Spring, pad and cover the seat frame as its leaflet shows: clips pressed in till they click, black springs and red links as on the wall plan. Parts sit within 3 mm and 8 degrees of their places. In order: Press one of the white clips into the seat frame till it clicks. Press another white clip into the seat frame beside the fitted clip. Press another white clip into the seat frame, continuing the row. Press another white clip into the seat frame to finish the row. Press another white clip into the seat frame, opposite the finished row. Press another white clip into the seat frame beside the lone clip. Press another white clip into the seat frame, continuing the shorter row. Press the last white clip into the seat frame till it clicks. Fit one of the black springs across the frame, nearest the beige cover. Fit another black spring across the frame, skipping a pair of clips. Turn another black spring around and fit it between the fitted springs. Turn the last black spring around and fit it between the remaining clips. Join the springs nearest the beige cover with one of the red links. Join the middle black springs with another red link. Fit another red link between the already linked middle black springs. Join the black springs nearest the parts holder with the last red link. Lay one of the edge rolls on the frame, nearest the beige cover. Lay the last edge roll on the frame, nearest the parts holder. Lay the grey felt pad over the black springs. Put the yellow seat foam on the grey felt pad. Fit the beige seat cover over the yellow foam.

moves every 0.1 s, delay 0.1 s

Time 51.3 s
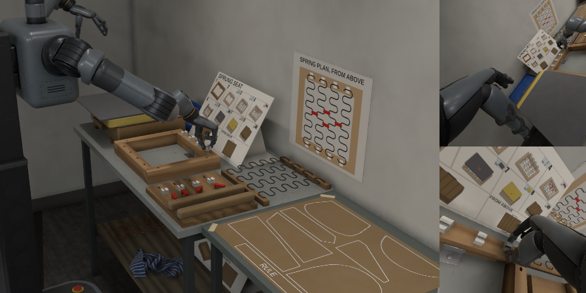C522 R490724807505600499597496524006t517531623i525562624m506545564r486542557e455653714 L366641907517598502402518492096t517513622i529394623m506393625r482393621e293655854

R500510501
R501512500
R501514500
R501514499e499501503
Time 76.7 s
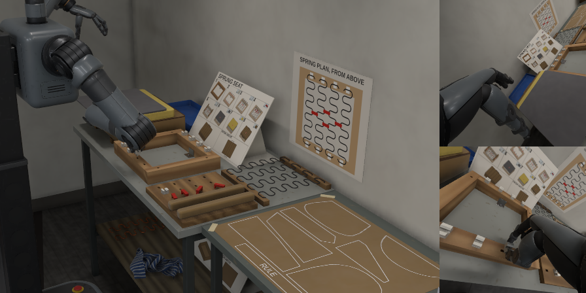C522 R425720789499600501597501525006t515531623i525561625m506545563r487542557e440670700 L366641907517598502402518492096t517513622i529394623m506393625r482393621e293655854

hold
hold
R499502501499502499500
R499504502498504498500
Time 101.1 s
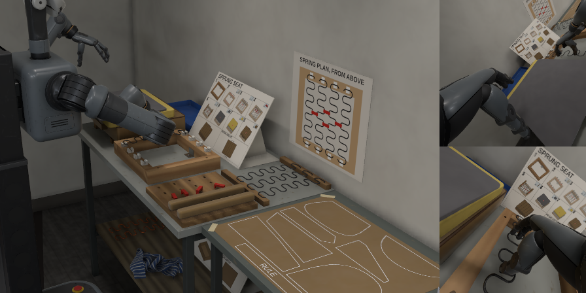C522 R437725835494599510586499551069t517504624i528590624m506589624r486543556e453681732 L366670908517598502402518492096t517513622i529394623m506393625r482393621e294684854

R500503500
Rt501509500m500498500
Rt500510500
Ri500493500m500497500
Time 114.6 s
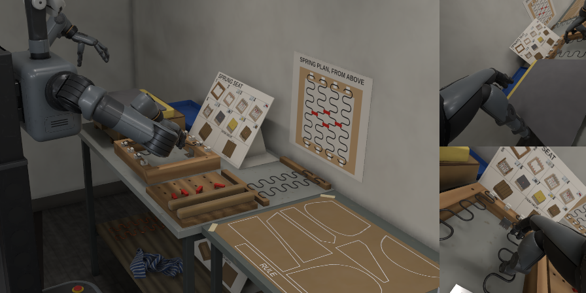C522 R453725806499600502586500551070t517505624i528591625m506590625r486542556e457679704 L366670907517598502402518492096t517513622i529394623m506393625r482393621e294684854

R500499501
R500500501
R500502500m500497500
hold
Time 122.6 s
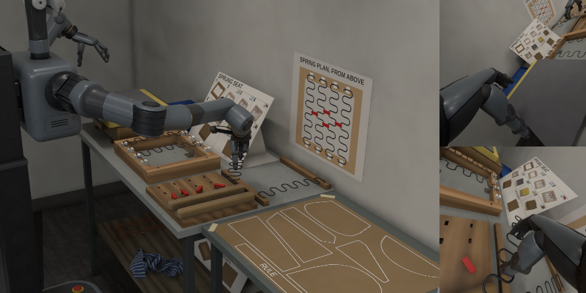C522 R515716753500600503503497600071t517503624i528590625m506590624r487542557e452649670 L366670907517598502402518492096t517513622i529394623m506393625r482393621e294684854

R461500516500468502500e506507510
R461500518500468501500e508506513
R462499519500468501500e508506514
R461500519500467501500
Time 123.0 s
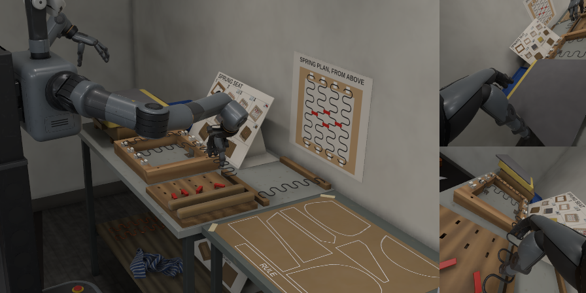C522 R499716760498600503457497590071t517503624i528590625m506590624r487542557e454652673 L366670907517598502402517492096t517513622i529394623m506393625r482393621e294683854

R462500523500467501500
R463501527500468501500
R464501532500469501500
R464502536500468500500
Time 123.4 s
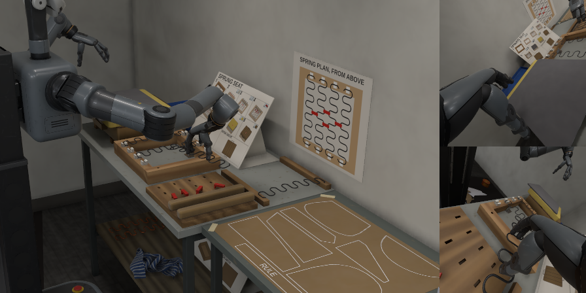C522 R482716770497600501420497560071t517503624i528590625m506590624r487542557e458657682 L366670907517598502402517492096t517513622i529394623m506393625r482393621e294684854

R465502542500468500500e512511548
R465502546500469500500e510509555
R467502549501469500500e505509561
R466502551501469500500e500507566
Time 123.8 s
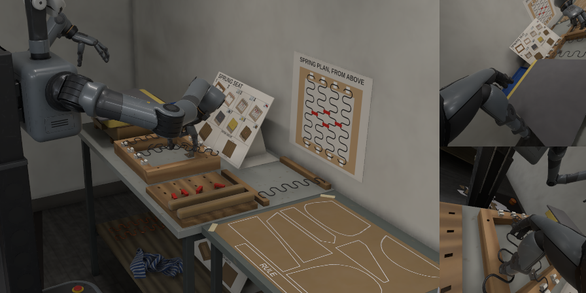C522 R467717788497600500401497517071t517503624i528590625m506590624r487542557e463662702 L366670907517598502402517492096t517513622i529394623m506393625r482393621e294684854

R467502550501470500500e495502566
R469502546501472499500
R473501540501475499500
R477501535501478499500e484493550
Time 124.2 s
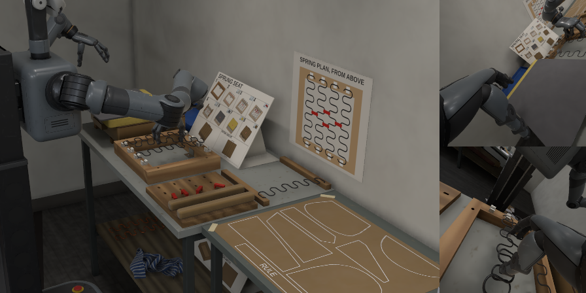C522 R453718809497600500404497473071t517503624i528590625m506590624r487542557e461664731 L366670907517598502402517492096t517513622i529394623m506393625r482393621e294684854

R481501528501483500500e486487542
R486500522500487500500e486489531
R492500512500493499500e492494517
Re498499504
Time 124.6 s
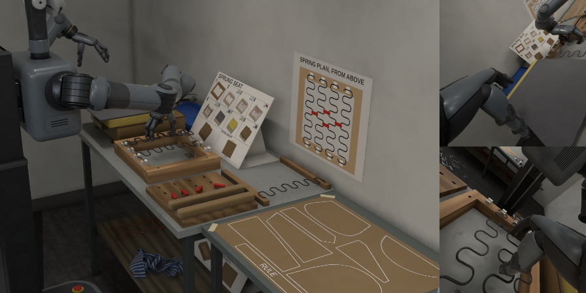C522 R445719821497600499414498450071t517503624i528590625m506590624r487542557e453659751 L366670907517598502402517492096t517513622i529394623m506393625r482393621e294684854

R500500499501500500500
hold
hold
R501504500498501499500
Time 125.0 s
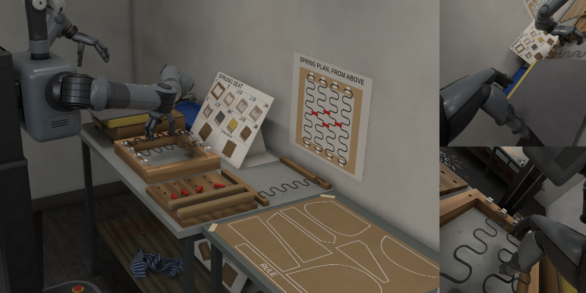C522 R445719820497600500414498450071t517503624i528590625m506590624r487542557e454660750 L366670907517598502402517492096t517513622i529394623m506393625r482393621e294684854

R502509500496501498500
R501510500497500498500
R500509500
R500509500
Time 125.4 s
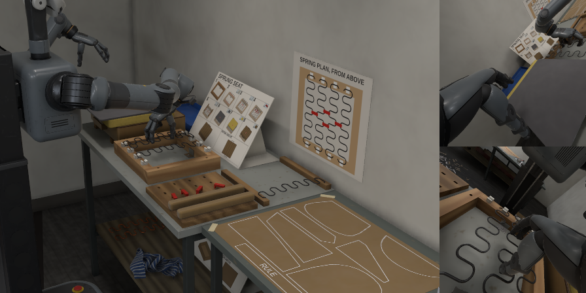C522 R446722820500600496413498450071t517503624i528590625m506590624r487542557e452661752 L366670907517598502402517492096t517513622i529394623m506393625r482393621e294684854

R500508500
R500505500
R500503500
hold
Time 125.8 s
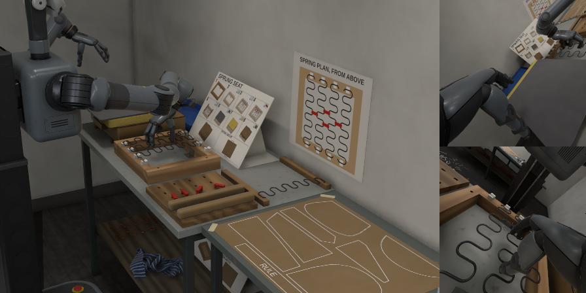C522 R445725820500600497413498450071t517503624i528590625m506591624r487542557e451662753 L366670907517598502402518492096t517513622i529394623m506393625r482393621e294684854

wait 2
Rt501505500i500497500m500498500
Rt500501500i500499500m500499500
Rt500499500i500501500m500501500
Rt500499500i500502500m500502500
Rt500498500i500502500m500503500
Rt500498500i500503500m500503500
Rt500498500i500502500
Rr500499504
R500494499
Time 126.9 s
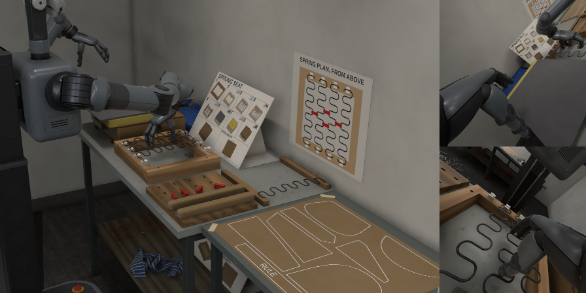C522 R445726820500600497413498450078t517499623i528594625m506594624r487542557e451662753 L366670907517598502402518492096t517513622i529394623m506393625r482393621e294684854

R500485499m500501500
R504480493500505500500r500500502
R511481483500514500500r500500504
R519487471501522500500r500499505e524496454
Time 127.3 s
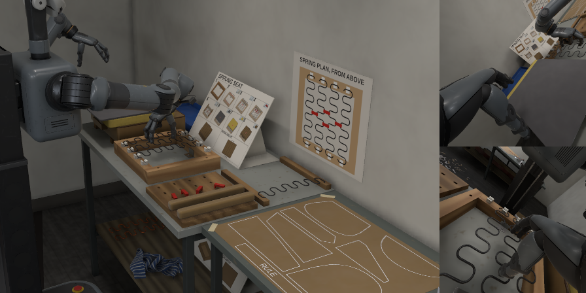C522 R447719819500600497411498455079t517499623i528594625m506595624r487541561e456660747 L366670908518598502402518492096t517513622i529394623m506393625r482393621e294684854

R524494463501528501500e524497443
R526499459501531501500r500500502
R526501459500531501500
R526500460500531501500r500500501
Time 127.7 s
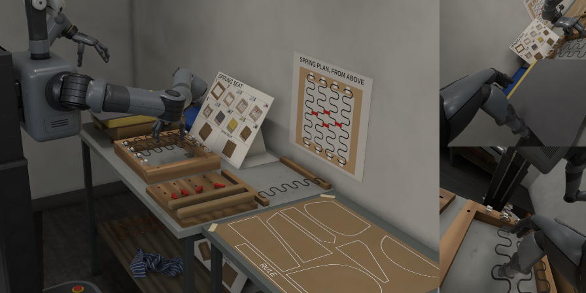C522 R456717805499600498401499490079t517499623i528594625m506595624r487540566e463660727 L366670907517598502402518492096t517513622i529394623m506393625r482393621e294684854

R526500460500532500500
R526500459501532500500
R526500460501531501500e492488445
R528500461500531501500
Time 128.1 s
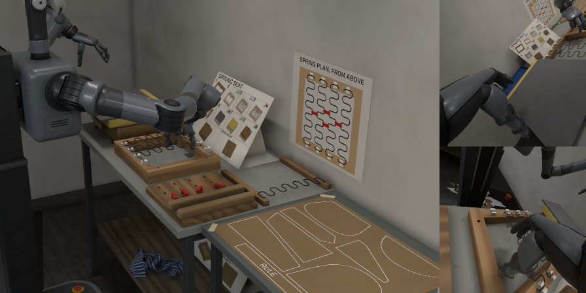C522 R467717788498600500407498537079t517499623i528594625m506595624r487540567e464658700 L366670907517598502402518492096t517513622i529394623m506393625r482393621e294684854

R530500462500532500500
R532501464501531500500
R536500466501531500500
R539500468500532500500
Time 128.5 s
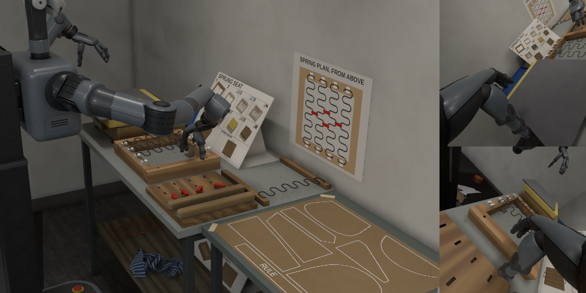C522 R480717772497600502434497575079t517499623i528594625m506595624r487540567e458652680 L366670907517598502402518492096t517513622i529394623m506393625r482393621e294684854

R542500470500532500500e488484479
R545500471500531499500e490486484
R546500471500531499500e492488487
R546501472499531500500e495492491
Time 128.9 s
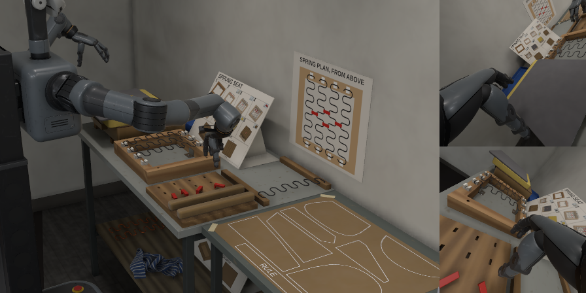C522 R499717759498600503477497597079t517499623i528594625m506595624r487540567e452646670 L366670907517598502402518492096t517513622i529394623m506393625r482393621e294684854

R547500473499532499500e497493495
R548502476500532499500
R551503480500532499500
R556505486500531499500
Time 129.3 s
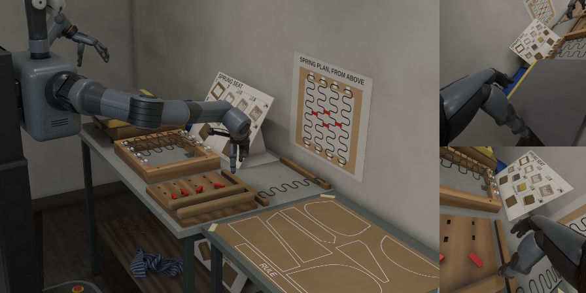C522 R519717747499600503524497597079t517499623i528594625m506595624r487540567e451643668 L366670907517598502402518492096t517513622i529394623m506393625r482393621e294683853

R559507491500530499500
R557509496499529499500
R553509501499526499500
R547508504499521498500
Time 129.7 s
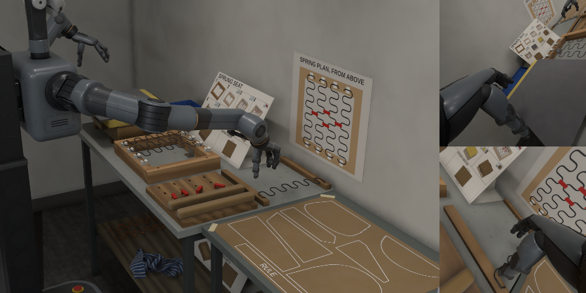C522 R544720742500600503564498577079t517499623i528594625m506595624r487540567e456649676 L366670907517598502402518492096t517513622i529394623m506393625r482393621e294683853

R541508504499518498500e514512538
R533506503499515499500
R526504503499511499500
R517503503499507499500
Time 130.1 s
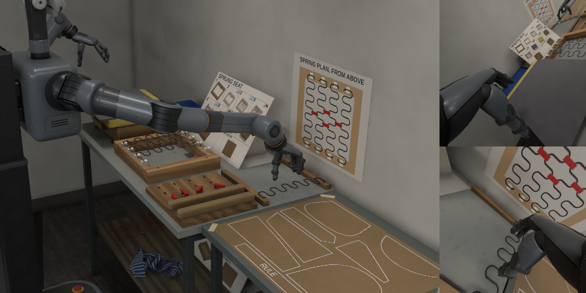C522 R562723743501600503583498556079t517499623i528594625m506595624r487540567e462655692 L366670907517598502402517492096t517513622i529394623m506393625r482393621e294684854

hold
R501501501500501499500
R500500501500500499500
hold
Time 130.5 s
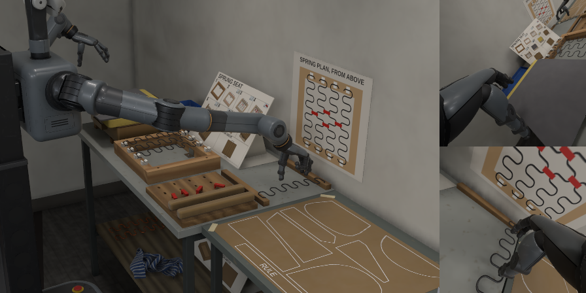C522 R567724744502600503587497550079t517499623i528594625m506595624r487540567e464656699 L366670907517598502402517492096t517513622i529394623m506393625r482393621e294683854

R500504501
R500512501
R500517501
R500519501
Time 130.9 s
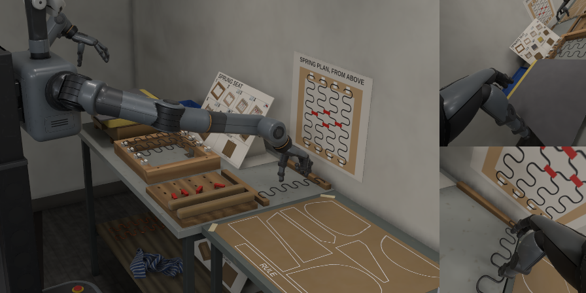C522 R567726744502600502586497550079t517499623i528594625m506595624r487540567e464658700 L366670907517598502402518492096t517513622i529394623m506393625r482393621e294683854

R500517500500500499500
R500514500
R500509500
hold
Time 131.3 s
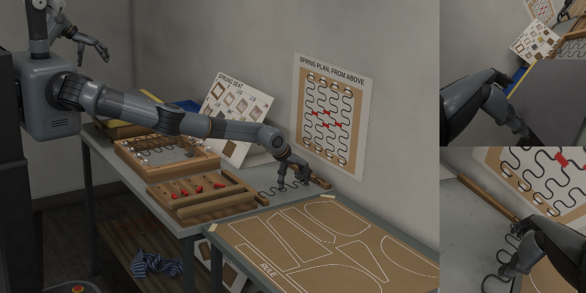C522 R567734744503600502586496550079t517499623i528594625m506595624r487540567e463662703 L366670907517598502402517492096t517513622i529394623m506393625r482393621e294683854

hold
hold
Rt500506500i500495500m500495500
hold
Ri500495500m500495500
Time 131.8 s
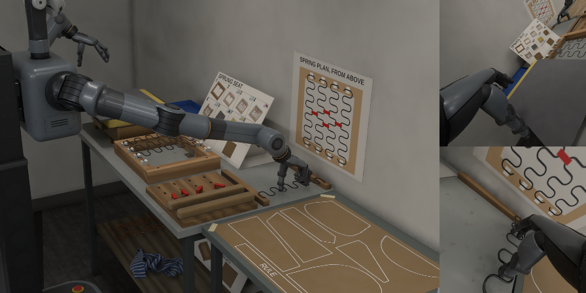C522 R567735744503600502586496550077t517500623i528593625m506594624r487540567e463662704 L366670907517598502402518492096t517513622i529394623m506393625r482393621e294683854

Ri500499500m500499500
Rt500508501i500498501m500498500r500501498
Rt501512501i500496501m500496500r500500497
Rr500500497
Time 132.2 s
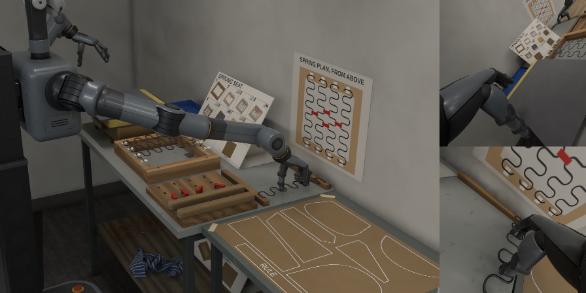C522 R567735744503600502586496550073t517502623i528591625m506591624r487540566e463662704 L366670907517598502402517492096t517513622i529394623m506393625r482393621e294683854

Ri500493500m500494500r500500497
Rr500500497
Rr500500497
Rt500511500r500500497
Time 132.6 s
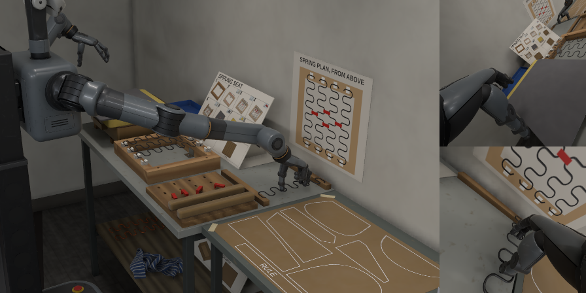C522 R567735744503600502586496550071t517504624i528591625m506591625r487540562e463662704 L366670907517598502402517492096t517513622i529394623m506393625r482393621e294683854

R500494500
R500485500r500501497
R497473500500499500500
R492461500500496500500
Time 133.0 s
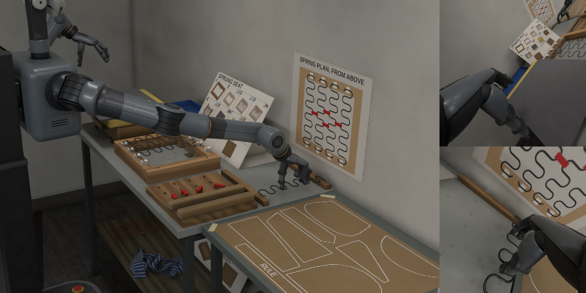C522 R567732744503600502586496550071t516503624i528590625m506591625r487541559e463661702 L366670907517598502402517492096t517513622i529394623m506393625r482393621e294683854

R479461502500489500500t501511500i500495500r500501499e494474462
R459473504500479501500e490475456
R444487506500472501500
R439495507501469501500
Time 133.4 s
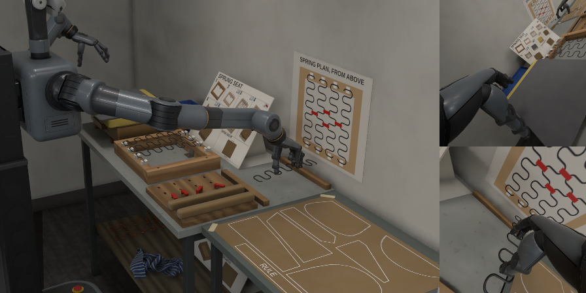C522 R557718745503600502577496564071t516504623i528591625m506591625r487542557e461651687 L366670907517598502402517492096t517513622i529394623m506393625r482393621e294683854

R440499509501467501500
R442501510500467502500
R446501512500467502500
R449500513500467502500
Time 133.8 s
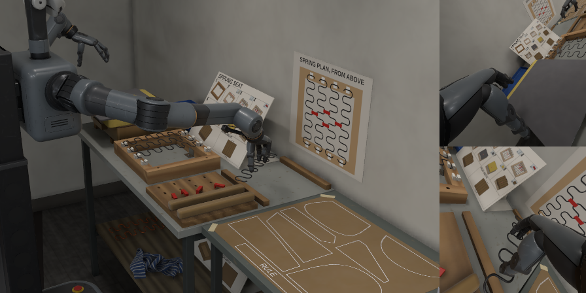C522 R532716748502600503540496592071t516504623i528591625m506591625r487542557e454646673 L366670907517598502402518492096t517513622i529394623m506393625r482393621e294683854

R453500514501467502500t501509501m500495500r500501500
R456500516501467501500e502503503
R459500517500468501500e504504506
R460500518500467501500t501511500e507507511
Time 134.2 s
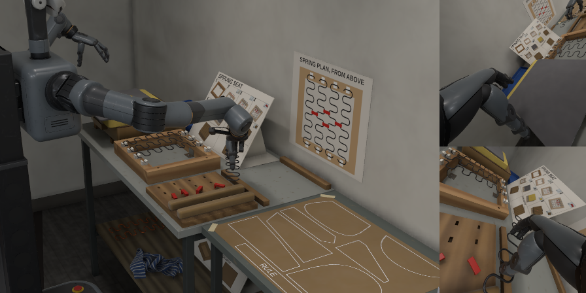C522 R512716754500600504493496600071t517503624i528590625m506591625r486543557e453646671 L366670907517598502402517492096t517513622i529394623m506393625r482393621e294683854

R461501518500467502500e507509512
R462499519500467501500
R463500519500468501500 L500500500
R466500520500468501500
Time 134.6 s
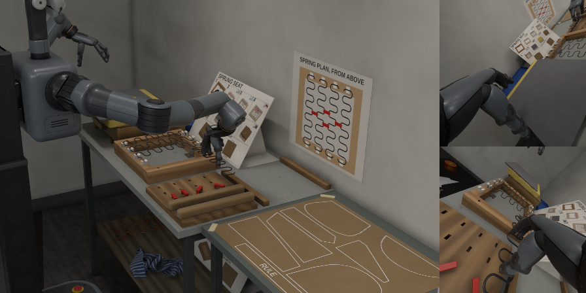C522 R495716761498600503447497585071t517504624i528591624m506591625r486543557e456649676 L366670907517598502402517492096t517513622i529394623m506393625r482393621e294684854

R468501520500468501500
R471502521500468501500
R474502522500468500500e511509532
R477502523501468500500e510508535
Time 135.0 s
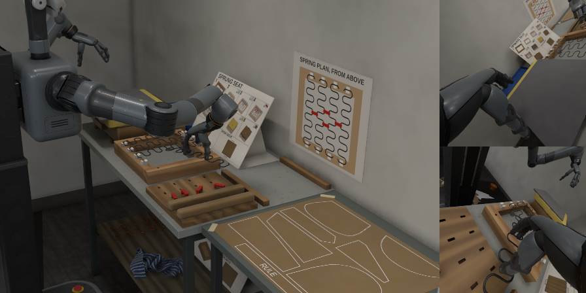C522 R481717770497600502414496551071t517504624i528591624m506591625r486543557e460655686 L366670907517598502402517492096t517513622i529394623m506393625r482393621e294684854

R480502523501468500500e509507538
R481502523500469500500
R482502523500469500500
R483502522501470500500
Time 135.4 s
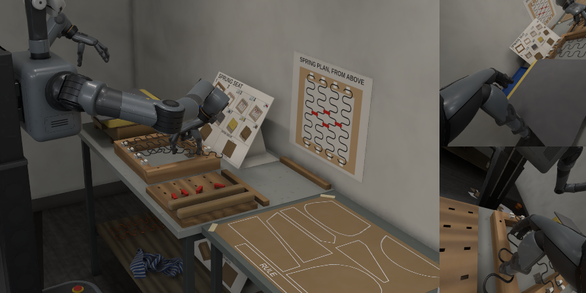C522 R471718780497600501400497506071t517504624i528591624m506591625r486543557e464658702 L366670907517598502402517492096t517513622i529394623m506393625r482393621e294683854

R485502520501473499500
R487502517500477499500e500499530
R489501515500481500500e501490527
R491500512500485500500e501487521
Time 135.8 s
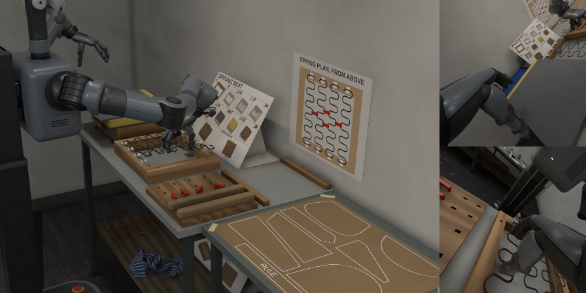C522 R464719788497600501406497465071t517504624i528591624m506591625r486543557e464660717 L366670907517598502402517492096t517513622i529394623m506393625r482393621e294684854

R494500508500490500500e500491514
Re500496506
hold
R500500499
